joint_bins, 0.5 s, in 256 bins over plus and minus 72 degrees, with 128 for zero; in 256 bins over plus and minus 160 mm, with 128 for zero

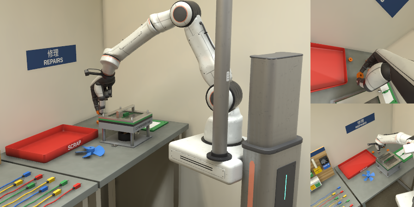R joints -21 22 102 -49 36 54, 690 181 131, -2 -1 -100, 98 -22 -1, 9, tips 21 46 176, 22 89 178, 9 64 89, -15 61 79, -31 60 72. Torso joints 539. Base. Camera -953 1188 605, 75 -62 -23, -64 -77 0

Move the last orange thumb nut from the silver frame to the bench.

134 149 120 131 101 122 0 129 129 128 128 128 128 128 128 128 128 128 128 128 128 128 128 128 128 128
